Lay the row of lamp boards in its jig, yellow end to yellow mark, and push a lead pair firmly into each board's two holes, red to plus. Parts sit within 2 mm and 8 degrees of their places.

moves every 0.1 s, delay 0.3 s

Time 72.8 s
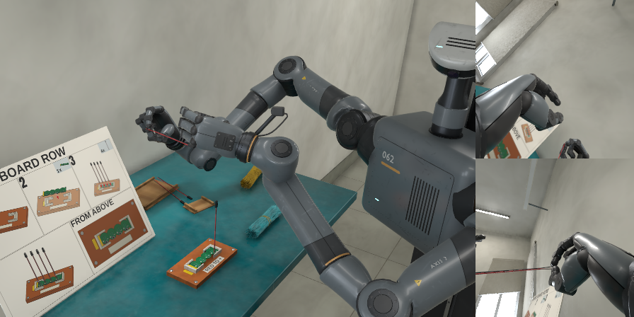C525 R448624557462486409463412529000t517538608i524551609m506544566r487541559e542605615 L479603520441499581578526557006t517469624i525438625m506456575r487460566e575659439

R502484493483508500500
R502484493483508500500
R502483492483508500500
R503483491484509499500
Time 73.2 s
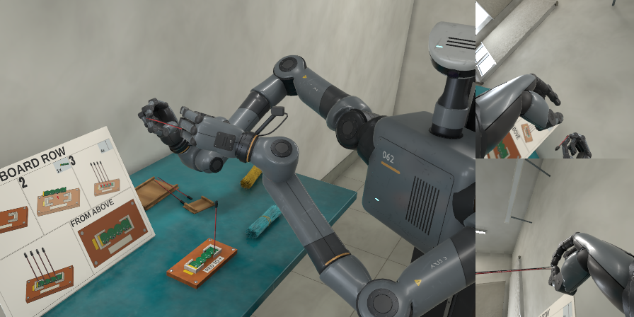C525 R449616555450463422467425557000t517538608i524551609m506544566r487541559e541605615 L479603520441499581578526557006t517469624i525438625m506456575r487460566e575659439

R503484492485508499500
R502490495491505500500
R500497498
R499500500499500500500
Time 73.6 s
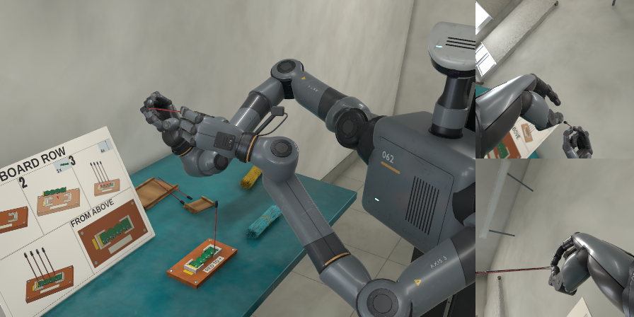C525 R450608552440447440474442577000t517538608i524551609m506544566r487541559e539607614 L479603520441499581578526557006t517469624i525438625m506456575r487460566e575659439

R500500501
hold
hold
hold
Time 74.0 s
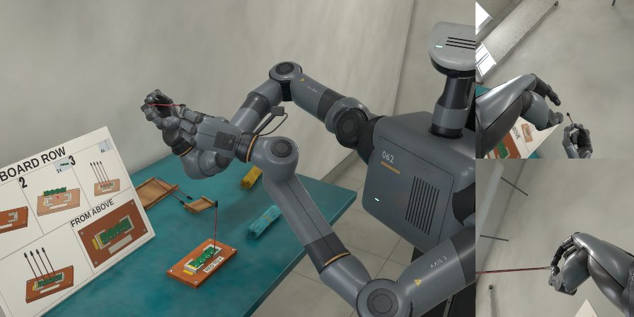C525 R450607552439445443475444579000t517538608i524551609m506544566r487541559e538608613 L479603520441499581578526557006t517469624i525438625m506456575r487460566e575659439

L496498510501500499500
L492496519503500498500
R500500500 L490496521e491492519
L490499517501499499500e491489510
L492500510e492489504
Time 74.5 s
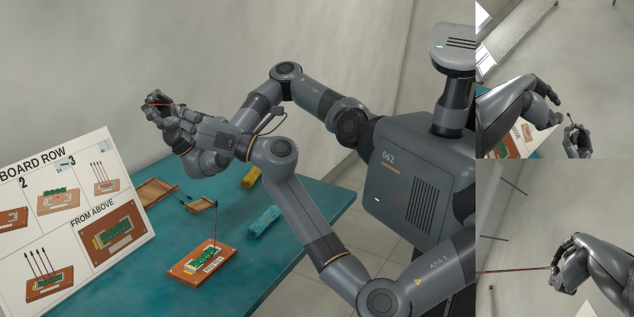C525 R450607552439445442475444579000t517538608i524551609m506544566r487541559e538608613 L478602521441499581578525557006t517469624i525438625m506456575r487460566e574659441

L494501506e494491501
L497501503e497495500
Le499498500
hold
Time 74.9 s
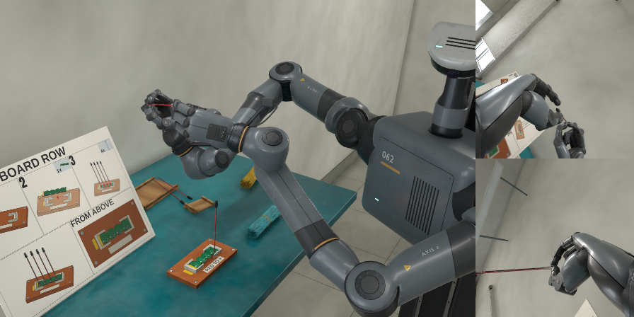C525 R450607552439445442475444579000t517538608i524551609m506544566r487541559e538608614 L474602529441498581578523558006t517469624i525438625m506456575r487460566e570655446

hold
hold
hold
hold
hold
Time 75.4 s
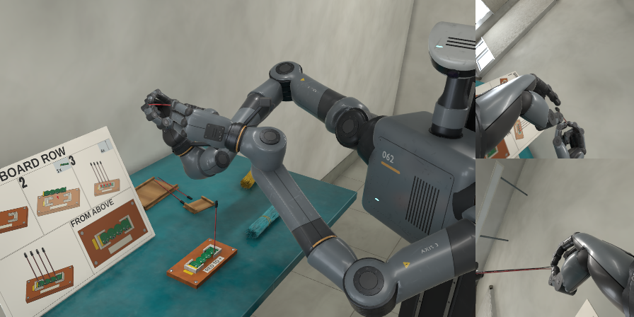C525 R450607552439445442475444579000t517538608i524551609m506544566r487541559e538608613 L473602529441498581578523558006t517469624i525438625m506456575r487460566e569653446

L500499499
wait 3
L502500500
L503500500t500497500i500503500
Lt500495500i500505500
L501500499i500505500
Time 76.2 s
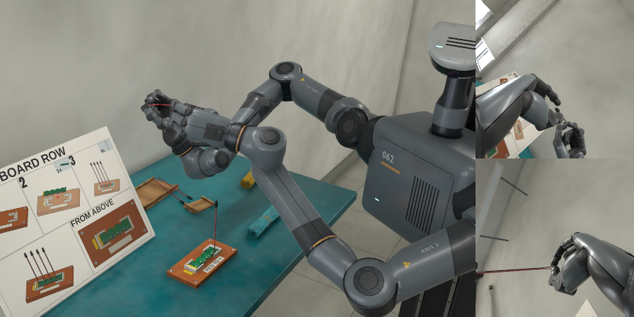C525 R450607552439445442475444579000t517538608i524551609m506544566r487541559e538608613 L473602529441498581578523558006t517469624i525438625m506456575r487460566e569653446

Lt500496500i500505500
L500500500t500496500i500505500
Lt500496500i500506500
hold
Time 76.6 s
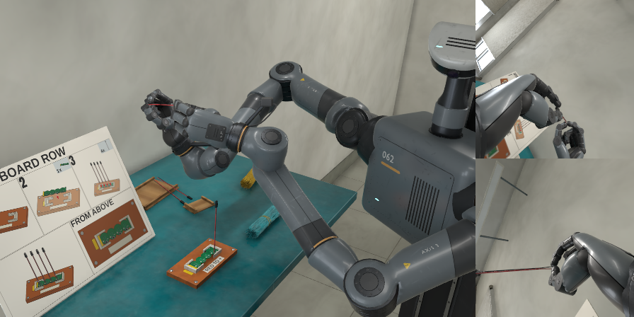C525 R450607552439445442475444579000t517538608i524551609m506544566r487541559e538608613 L474602529441498581578523558000t517465624i524443625m506456575r487460566e569654446

Lt501497499i500505498
Lt501492497i499508496m500500497r500500497
Lt501490496i499508495
Lt501489496i499509496m500500497r500500497
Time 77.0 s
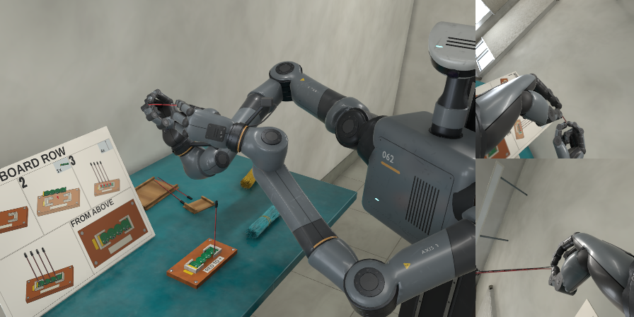C525 R450607552439445442475444579000t517538608i524551609m506544566r487541559e538608613 L474602529441498581578523558000t517463624i524447626m506456575r487460566e570654446

Rt502504498i500498499 Lt502490497m500500497r500500497
Rt501501499i500499499 Lt502491498i499510497m500500497r500500497
Rt500499500i500501500 Lt503492498m500500497r500500497
Rt500498500i500502500
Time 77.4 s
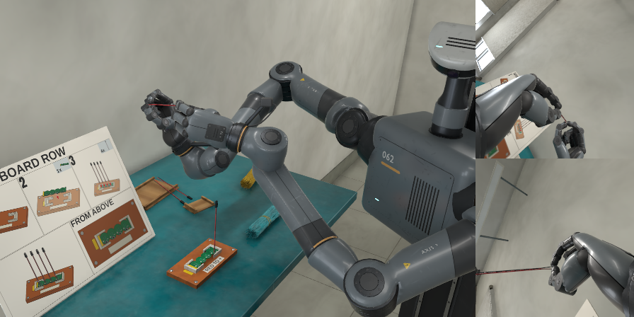C525 R450607552439445442475444579000t517538608i524551609m506544566r487541559e538608613 L474602529441498581578523558000t516461623i524447625m506456571r487460563e569654446

Rt500498500i500503500 Lt503491497m500500497r500499497
Rt500497500i500503500
Rt500493500i501509500m500500504r500499503
Rt500491500i501511500m500500506r500499505 Li499510496m500500497r500499499
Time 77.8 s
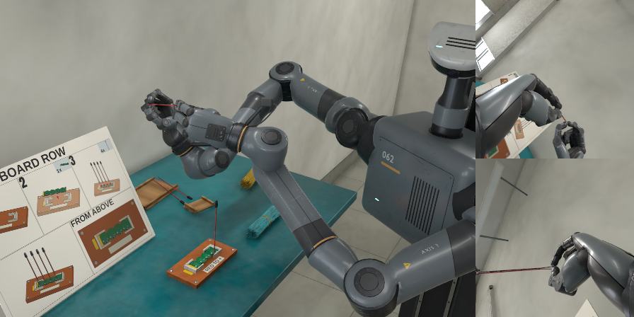C525 R450607552439445442475444579000t517536608i524553609m506544566r487541559e538608613 L474602529441498581578523558000t516461623i524447625m506456567r487460559e569654446

Rt500495500m500500506r500499506
Rm500500504
R499500502i500501500m500500503
R491503510501499501500r500500501
